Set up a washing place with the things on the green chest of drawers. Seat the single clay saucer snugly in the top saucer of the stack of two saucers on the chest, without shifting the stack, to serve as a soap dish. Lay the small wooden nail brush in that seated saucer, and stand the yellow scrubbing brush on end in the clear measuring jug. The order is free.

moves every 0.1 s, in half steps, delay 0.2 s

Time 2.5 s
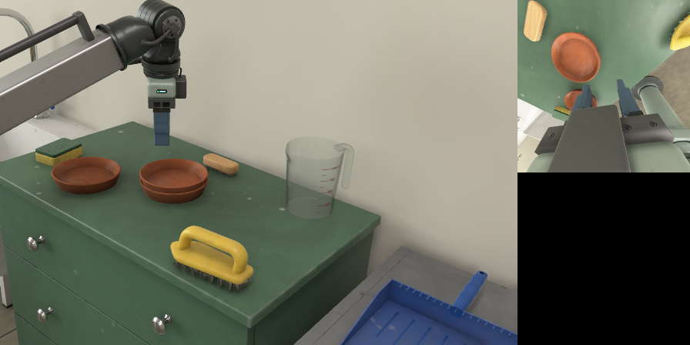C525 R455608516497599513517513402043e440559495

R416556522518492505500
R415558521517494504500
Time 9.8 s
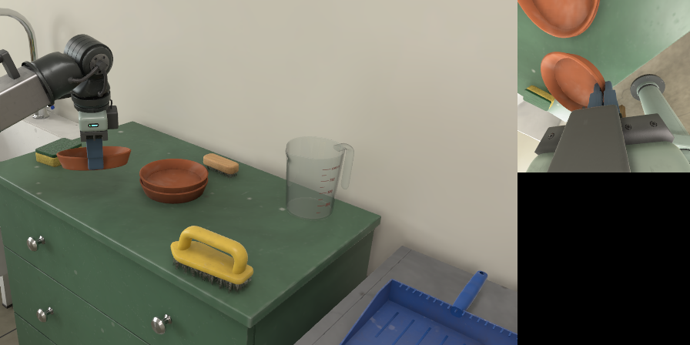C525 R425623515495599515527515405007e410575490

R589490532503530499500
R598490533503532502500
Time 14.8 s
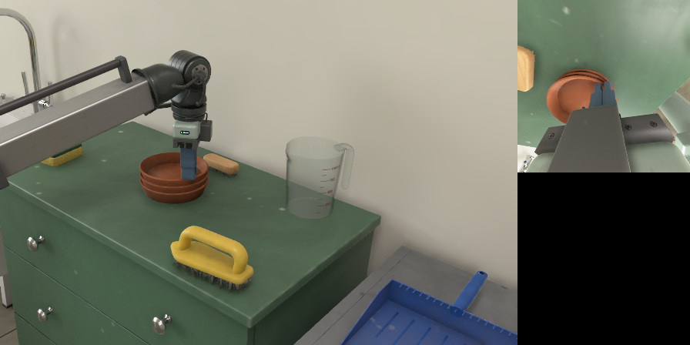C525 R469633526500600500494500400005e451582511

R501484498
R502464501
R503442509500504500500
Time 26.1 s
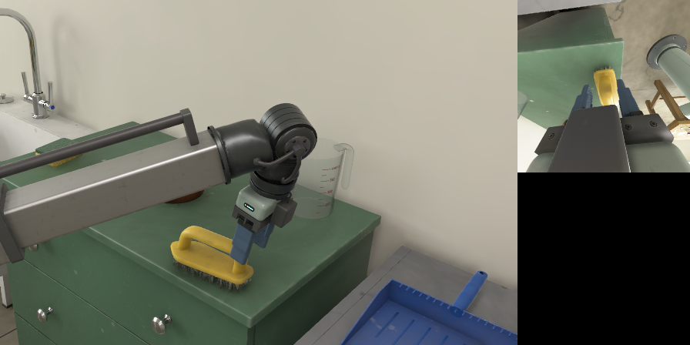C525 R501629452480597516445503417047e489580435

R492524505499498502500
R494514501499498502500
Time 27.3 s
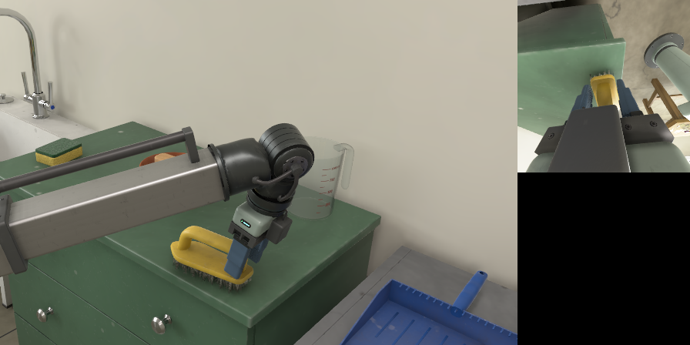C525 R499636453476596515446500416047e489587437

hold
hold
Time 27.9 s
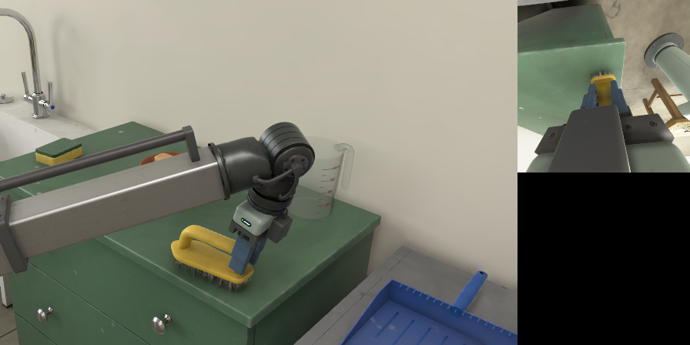C525 R499636453477596515446500416026e489586437

R515428536491498477500
R521428545487498472500
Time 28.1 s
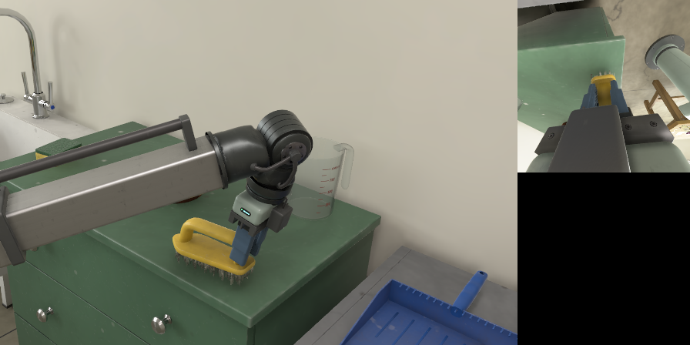C525 R500630454480597514446501416026e488582437

R523430553484496470500
R524430554482496469500
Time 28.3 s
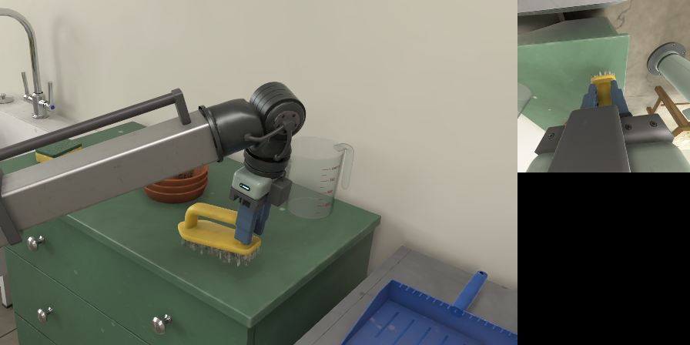C525 R502622458489599510446503416026e486574442

R523430553483496467500
R523432549485498469500
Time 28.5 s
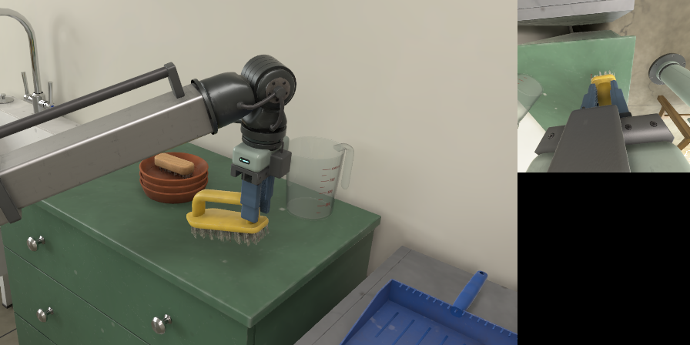C525 R504615463500600503448503415026e483567450

R522432550485498469500
R523434553482496469500
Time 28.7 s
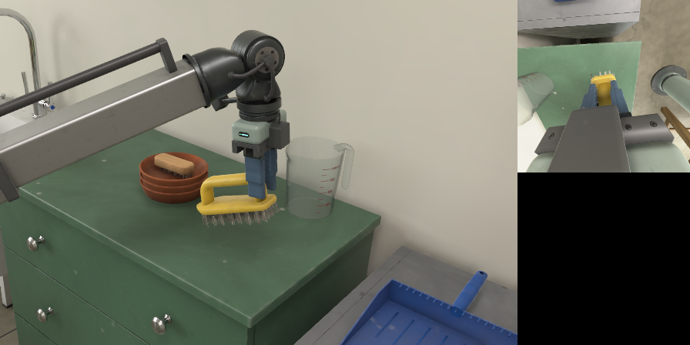C525 R506610467509600498449503414026e479561459

R522432550482496469500
R522432550485496469500
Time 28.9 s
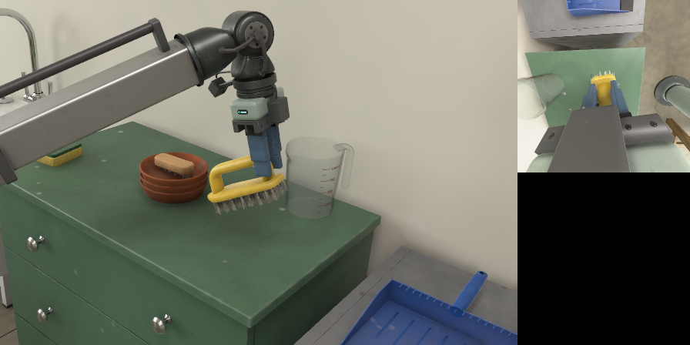C525 R509602473521598493450504414026e476555467

R523434553485496469500
R524436554483498467500
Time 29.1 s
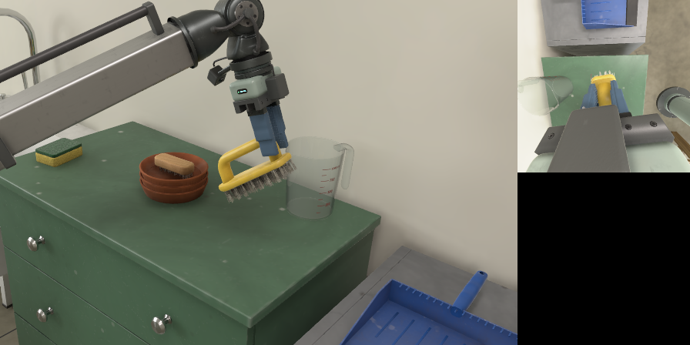C525 R512593479535593485452504412026e472550475

R524438554483498467500
R523440556483496467500
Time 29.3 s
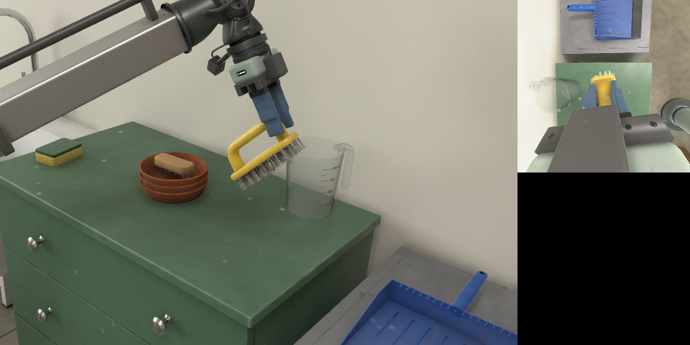C525 R514587485545587480454504411026e469547482

R526444560483496467500
R526448562483498467500
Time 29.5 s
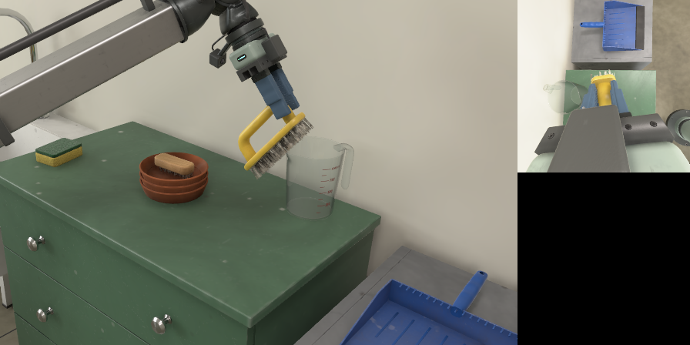C525 R516582489553582477454504411026e466545490

R526454562482498469500
R527462565482496469500
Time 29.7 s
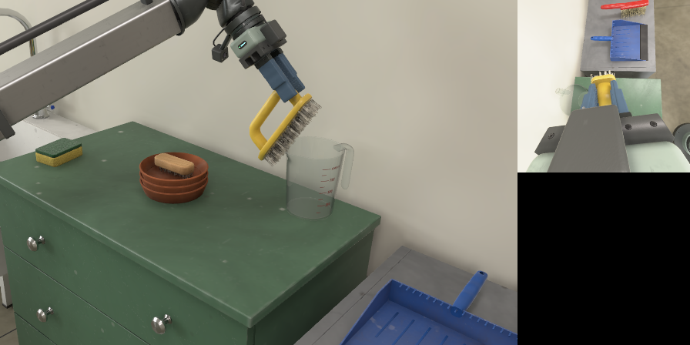C525 R519576495562573472456504410026e464543498

R529472569483496467500
R530484572485498469500
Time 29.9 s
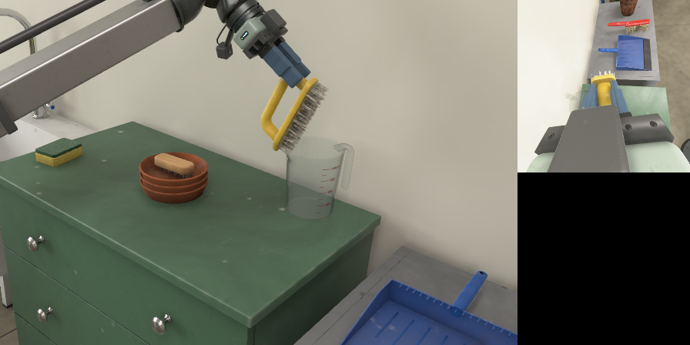C525 R522570504572561467457502410026e463544506

R530498572485498469500
R528510571485498471500
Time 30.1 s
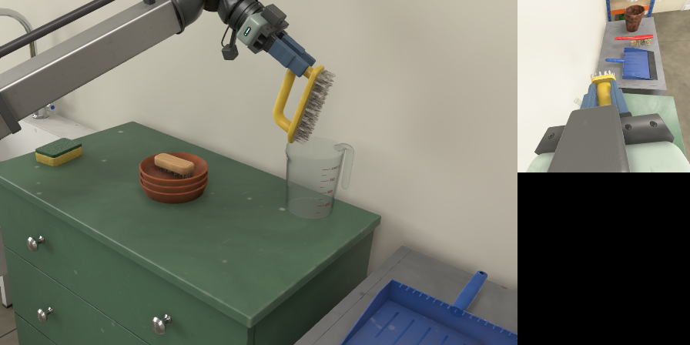C525 R525567511579550465459501409026e462546515

R523518556488498478500
R518516543492498483500
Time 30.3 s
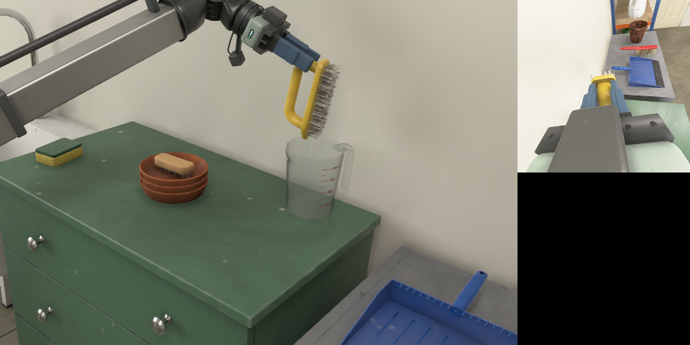C525 R529567519584539463459501409026e462551523

R509508523495500490500
R503504509498500496500
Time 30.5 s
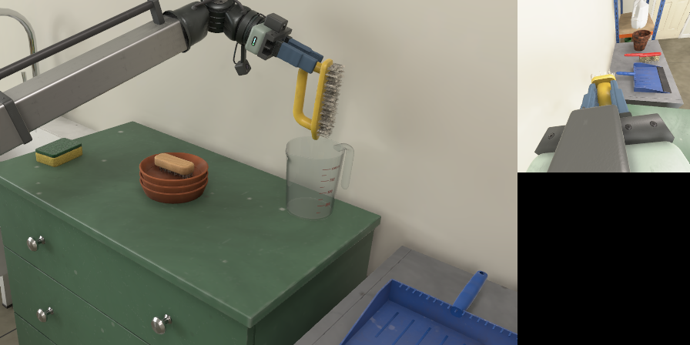C525 R531569523587532462460500408026e463558529

R500498500
hold
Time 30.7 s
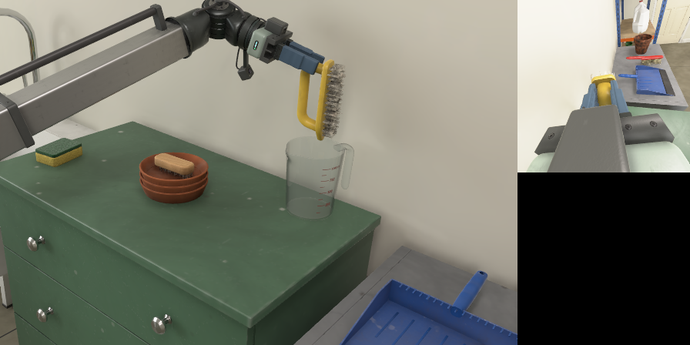C525 R532570527588527461460500408026e463561532

hold
hold
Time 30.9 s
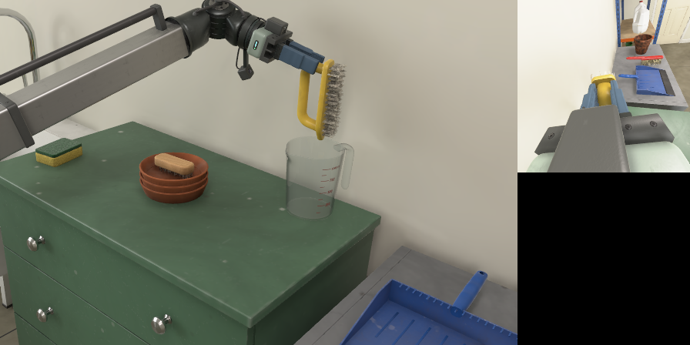C525 R532570526588528462460500408026e463561532

R500514500
R500532500
R500556500
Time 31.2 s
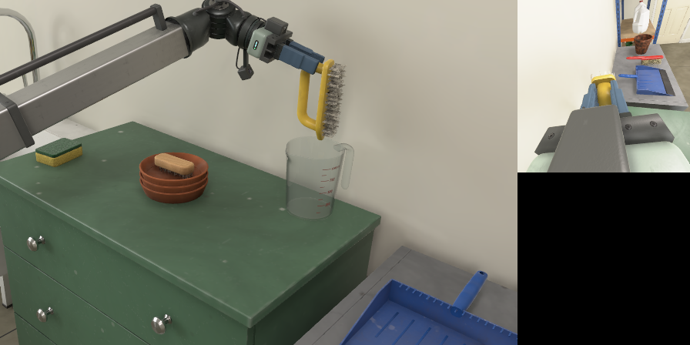C525 R532570526588528462460500408026e463561532

R500572500
R500584500
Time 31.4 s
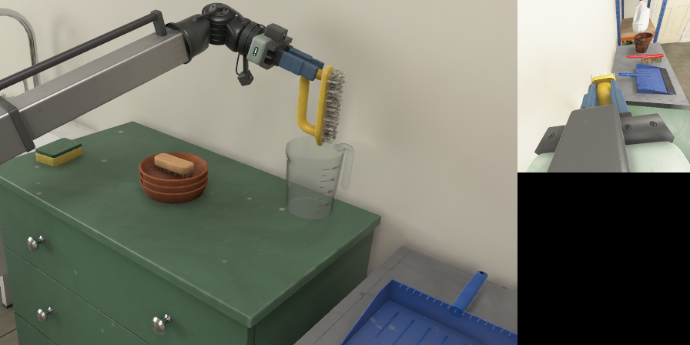C525 R532574526588528462460500408026e463564532

R498584499
R497582501
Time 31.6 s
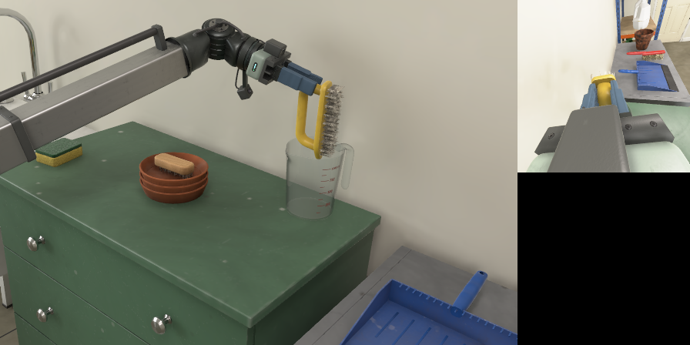C525 R532583526588528462460500408026e463571532

R499574502
R500560500
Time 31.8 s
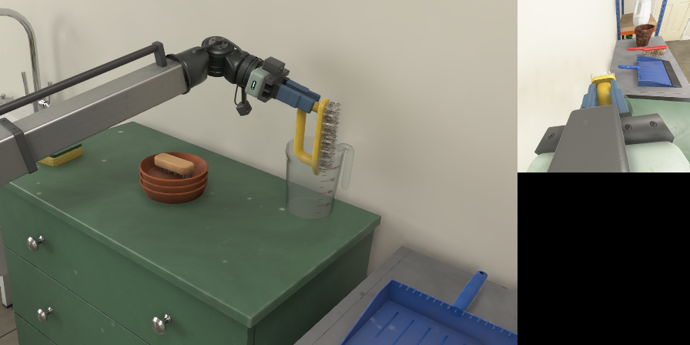C525 R532592526588528462460500408026e463579532

R500542500
R500534500
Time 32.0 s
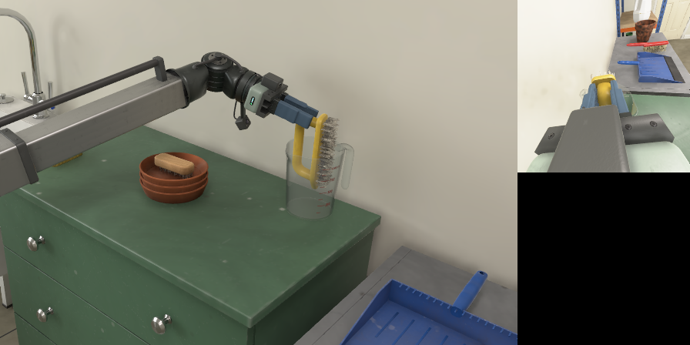C525 R532599526588528462460500408026e463587532

R500534500
R498530499
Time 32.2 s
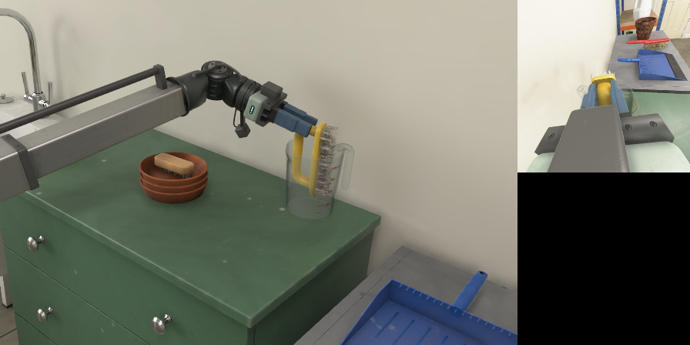C525 R532603526588528462460500408026e463591532

R498524499
R500514500
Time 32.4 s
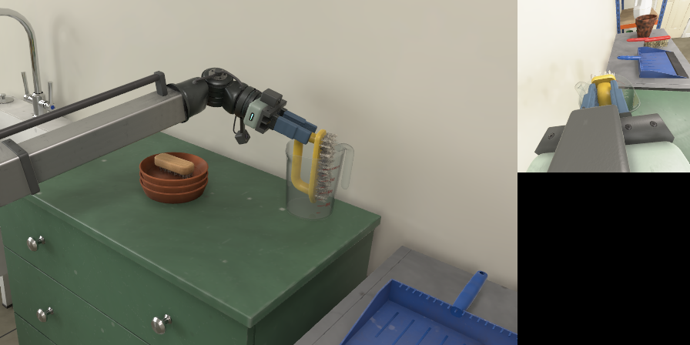C525 R532607526588528462460500408026e463594532

hold
hold
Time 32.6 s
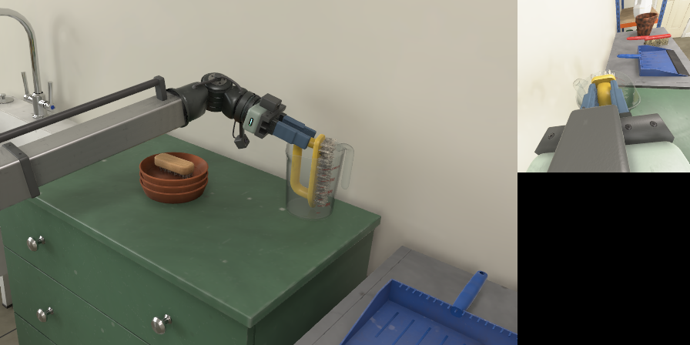C525 R532609526588528462460500408026e462597532

hold
R500500500500500500513
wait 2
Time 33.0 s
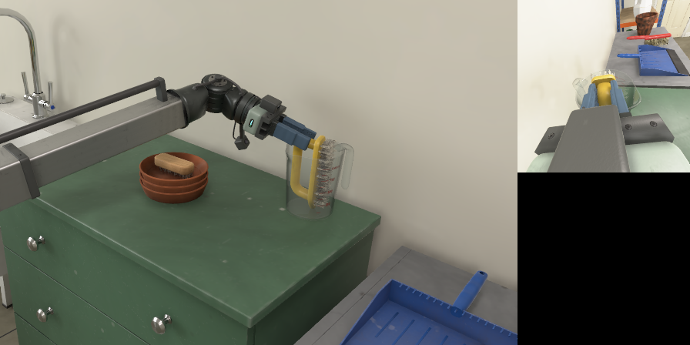C525 R532609526588528462460500408026e463597532

hold
hold
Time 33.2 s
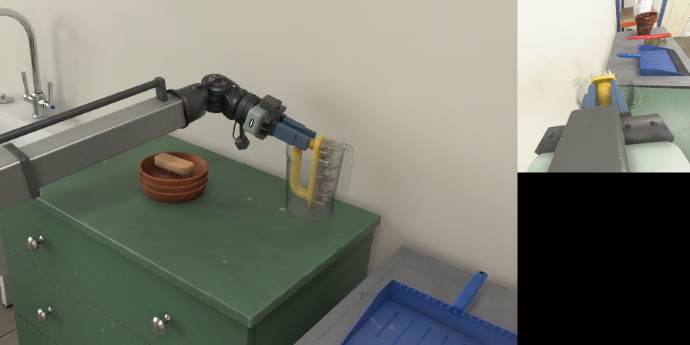C525 R532609526588528462460500408026e463597532

hold
R496496502
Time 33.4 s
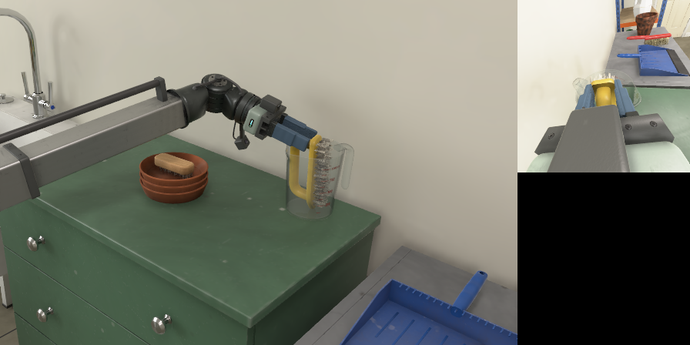C525 R532609526588528462460500408039e463597532

R488486504
R477474509
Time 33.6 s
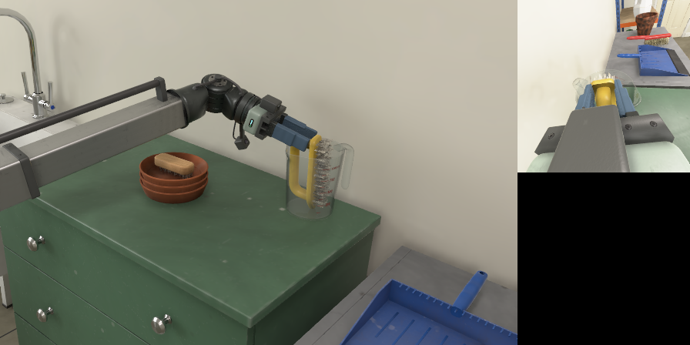C525 R532609526588528462460500408039e463597532

R468462513
R459452519
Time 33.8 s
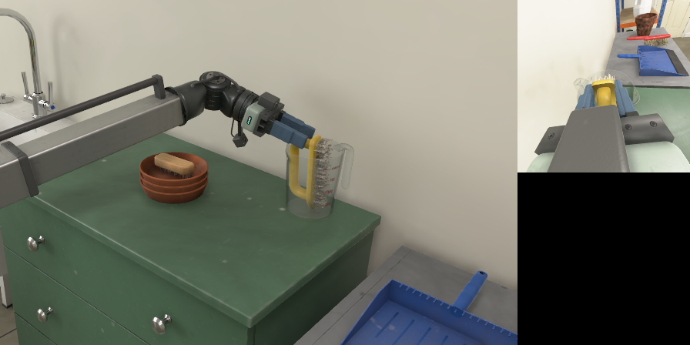C525 R531608527588528462460500408039e462596532

R456446519
R456446519500500500540
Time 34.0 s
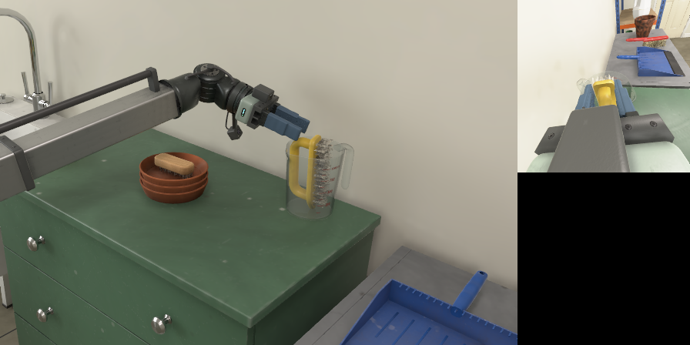C525 R526603528588528462460500408039e459593533

R457448518500500500540
R466458516500500500540
